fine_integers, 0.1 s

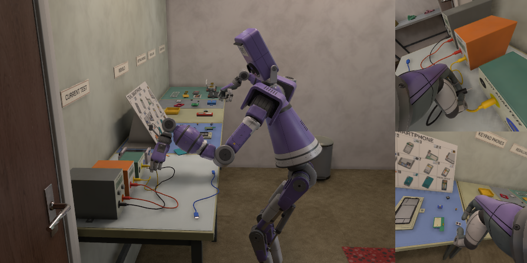R 431 -389 1101, 5 29 -95, 98 -18 0, 12, tips 17 28 107, 17 66 108, 6 43 74, -10 40 66. L 481 537 975, 32 -10 -94, 24 -95 18, 1, tips 18 -34 106, 18 -56 108, 7 -45 63, -10 -43 56. Base. Camera -331 1984 1667, 36 -89 -29, -93 -37 -2
43079,-38867,110128,-22457,-18814,-3425,1151,1717,2817,10652,1738,6593,10752,647,4344,7395,-983,4042,6627,48105,53693,97495,29326,4068,4687,135,1844,-3412,10582,1847,-5641,10802,657,-4453,6321,-988,-4257,5644,0,0,0

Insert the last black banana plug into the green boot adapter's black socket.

43065,-38872,110133,-22452,-18812,-3432,1130,1692,2775,10592,1694,6568,10736,656,4319,7362,-983,4050,6627,48519,53968,96884,29244,4690,4724,0,1847,-3943,10302,1969,-4861,10406,654,-4455,6360,-989,-4308,5590,15,2,-3
